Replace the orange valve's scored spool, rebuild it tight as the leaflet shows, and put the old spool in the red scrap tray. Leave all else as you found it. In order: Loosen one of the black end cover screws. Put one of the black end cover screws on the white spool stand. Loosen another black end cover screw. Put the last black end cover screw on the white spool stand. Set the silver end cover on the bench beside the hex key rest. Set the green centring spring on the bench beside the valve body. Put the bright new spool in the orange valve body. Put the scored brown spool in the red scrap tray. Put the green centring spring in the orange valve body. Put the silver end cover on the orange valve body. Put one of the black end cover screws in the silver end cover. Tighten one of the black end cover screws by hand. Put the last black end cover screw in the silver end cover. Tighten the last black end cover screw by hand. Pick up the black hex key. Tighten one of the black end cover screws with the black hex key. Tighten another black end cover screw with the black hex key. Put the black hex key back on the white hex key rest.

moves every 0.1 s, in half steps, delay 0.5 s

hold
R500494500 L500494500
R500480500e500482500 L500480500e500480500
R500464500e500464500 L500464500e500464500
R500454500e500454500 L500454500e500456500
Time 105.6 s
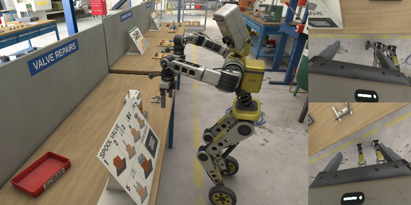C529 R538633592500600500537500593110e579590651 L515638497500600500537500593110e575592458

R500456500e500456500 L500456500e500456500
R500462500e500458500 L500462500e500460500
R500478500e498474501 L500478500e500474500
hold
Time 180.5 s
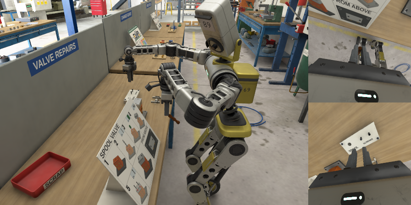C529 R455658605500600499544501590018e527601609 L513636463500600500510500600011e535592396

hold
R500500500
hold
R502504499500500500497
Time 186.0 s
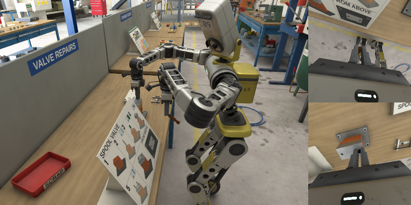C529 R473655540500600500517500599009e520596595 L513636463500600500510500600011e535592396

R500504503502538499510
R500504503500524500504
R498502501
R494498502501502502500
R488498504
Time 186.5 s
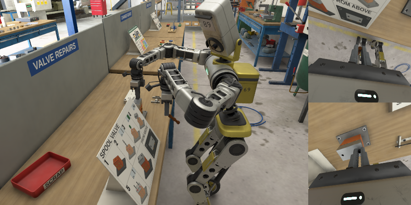C529 R473655540500600500532500595009e519596595 L513636463500600500510500600011e535592396

R483498501
R486498495
R513500485
R537500476
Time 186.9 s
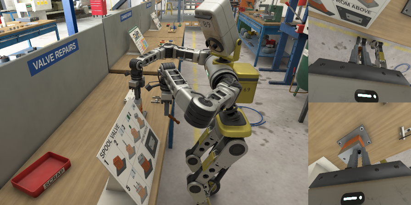C529 R472656541500600500545500589013e520596595 L513636463500600500510500600011e535592396

R540500487
R519498508
R485498524
R461500528
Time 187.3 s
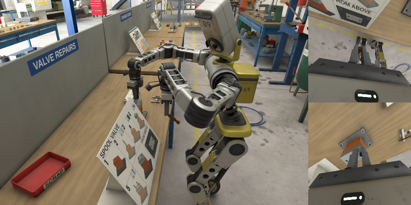C529 R470655541500600501546499589014e519596594 L513636464500600500510500600011e535592396

R458500517
R479500496
R515500476
R541500474
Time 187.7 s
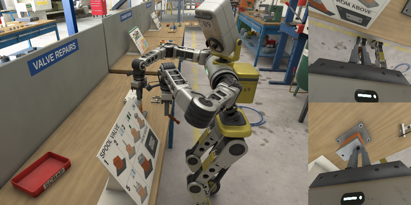C529 R476655540500600500545500589014e520596596 L513636463500600500510500600011e535592396

R543500484
R522498509e510494523
R485500527e506492511
R458500527e498500494
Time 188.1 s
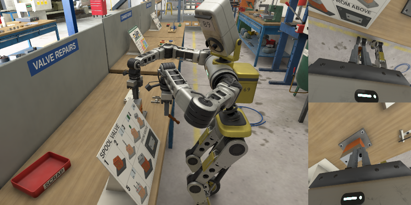C529 R470655541500600500546500589013e519596594 L512636464500600500510500600011e535592396

R456500518
R479500496
R515502476
R541500474
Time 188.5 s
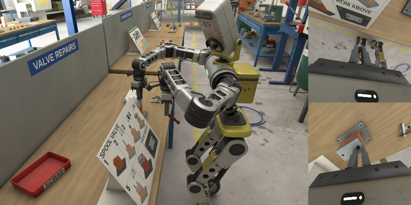C529 R476655540500600500545500589014e520595596 L513636463500600500510500600011e535592396

R545500486
R520498510
R484500525
R458500527
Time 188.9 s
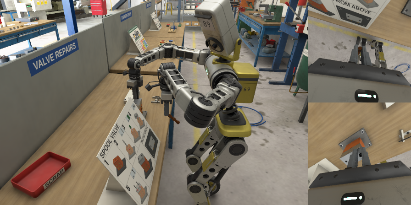C529 R470655541500600500546500589013e519596594 L512636464500600500510500600011e535592396

R458500517
R479502496
R516500475
R541500474
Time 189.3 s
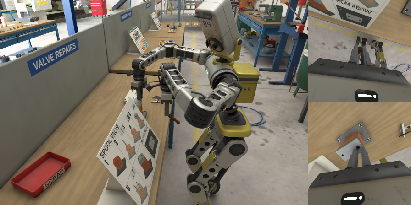C529 R476655540500600500545500589014e520595596 L513636463500600500510500600011e535592396

R543498487
R522498509
R484500525
R459502529
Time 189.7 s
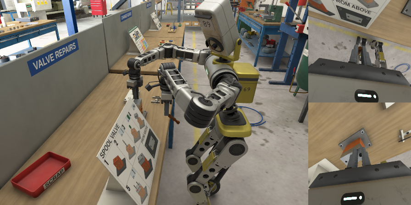C529 R469655541500600501546500589013e519596594 L512636464500600500510500600011e535592396

R458502517
R479502496
R513502477
R541500474
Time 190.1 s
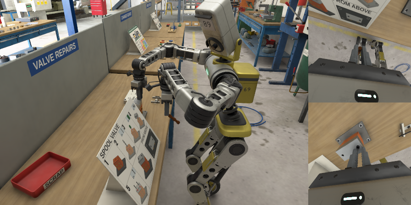C529 R476655540500600500545500589014e520596596 L513636463500600500510500600011e535592396

R542498486
R522498509
R485500527
R459500529
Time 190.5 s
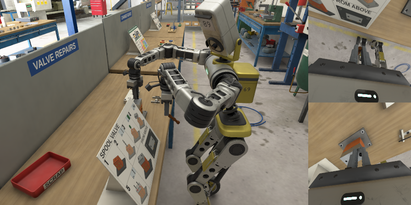C529 R470655541500600500546500589013e519596594 L512636464500600500510500600011e535592396

R455494527
R459484522503504508505
R497476502
R517466487
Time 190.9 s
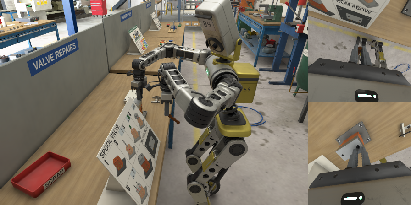C529 R476655540500600500545500589014e520596596 L513636463500600500510500600011e535592396

R513478487e502478496
Re502490499
hold
hold
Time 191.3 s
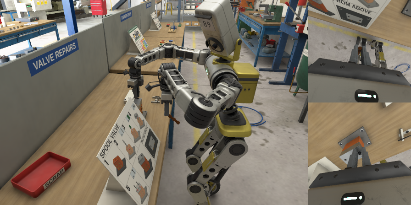C529 R470653543501600499545500589018e520595596 L512636464500600500510500600011e535592396

hold
hold
R496498521
R490496546
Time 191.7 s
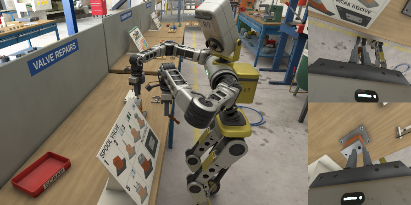C529 R473649541500600500545500589018e520593595 L512636463500600500510500600011e535592396

R482492579
R476490604
R473490616
R473490619
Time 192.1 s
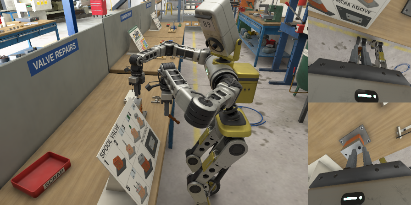C529 R472649542500600500545500589018e520593596 L512636463500600500510500600011e535592396

R472490622
R472490622
R471490620
R471492620
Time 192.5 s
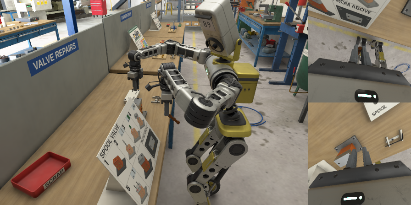C529 R468647563500600500545500589018e526593606 L513636463500600500510500600011e535592396

R473506616
R476526604
R481554580
R486576554
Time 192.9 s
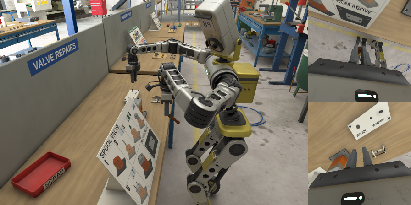C529 R462645589500600500545500589018e530594613 L513636463500600500510500600011e535592396

R492586529
R497584512
R498566504
R498546501
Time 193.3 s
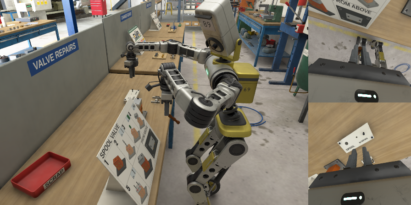C529 R457650611500600500545500589018e530597613 L513636463500600500510500600011e535592396

R500522500
hold
hold
R500500500
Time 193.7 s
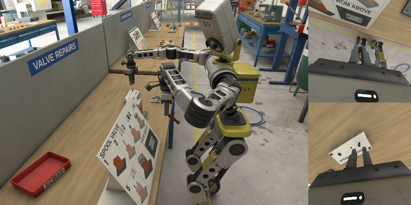C529 R456667616500600500545500589018e528605611 L512636463500600500510500600011e535592396

R499502498500500500497
R500506497
R501512494499502498500
R502518496
R500520497
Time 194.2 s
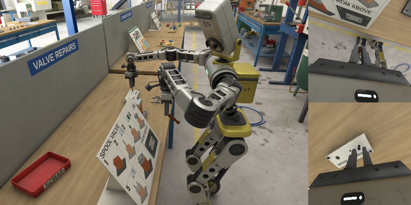C529 R456670616500600500545500589018e528607611 L513636463500600500510500600011e535592396

R500518500
R500516500
R500510500
hold
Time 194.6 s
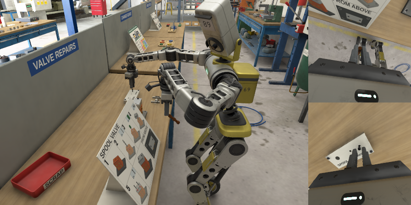C529 R457672615500600500546500589015e528608610 L513636463500600500510500600011e535592396

hold
R500500500500500500485
hold
hold
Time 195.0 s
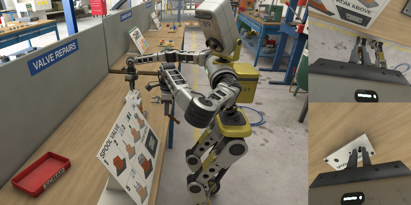C529 R457676615500600500546500589015e527610609 L512636463500600500510500600011e535592396

hold
hold
hold
R500480500
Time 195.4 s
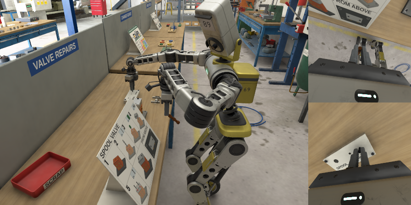C529 R457676615500600500546500589009e527610609 L513636463500600500510500600011e535592396

R500456500
R500422500
R501398494
R503388480500498500500e501440504
R506390462500496500500
R511406436502494499500
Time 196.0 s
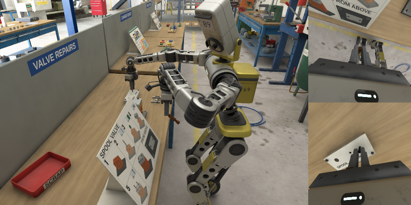C529 R456672615500600500546500589009e528607610 L512636463500600500510500600011e535592396

R514424413499492498500
R516452395499490498500
R519474387499488498500
R521490383500488500500
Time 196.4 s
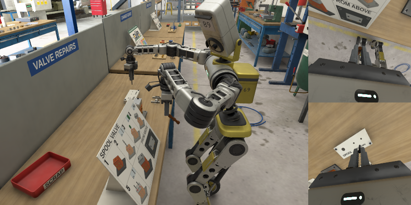C529 R457649611500600500544500590009e529596612 L513636463500600500510500600011e535592396

R519494380500488500500
R519498380499488498500
R521498379499488498500
R520500381498488501500
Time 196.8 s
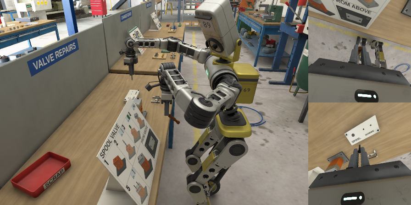C529 R460637589501600500538499593009e529590610 L512636463500600500510500600011e535592396

R520498381498490501500e475490444
R521498383500490500500e476488435
R519498387500488500500e478492431
R516504402499490498500e483500438
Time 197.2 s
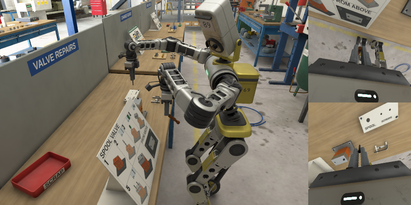C529 R464636563501600501529499596009e524589602 L512636463500600500510500600011e535592396

R513510422497492500500
R508520451
R503526478
R501518494
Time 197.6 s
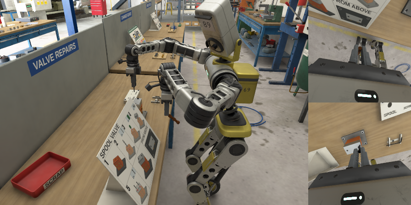C529 R468636538500600501521499598009e519587589 L513636463500600500510500600011e535592396

hold
hold
R501506502499498498500
R502516503498498497500
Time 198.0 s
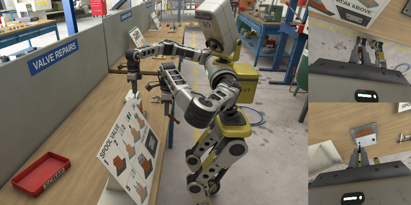C529 R470640526501600500518500598009e516588581 L513636463500600500510500600011e535592396

R502534503
R501548502
R500554500
R500548500
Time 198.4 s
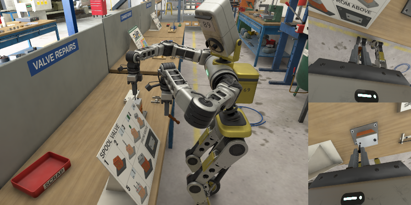C529 R470641526501600499517501599009e516589581 L513636463500600500510500600011e535592396

R500536500
R500520500
R500510500
hold
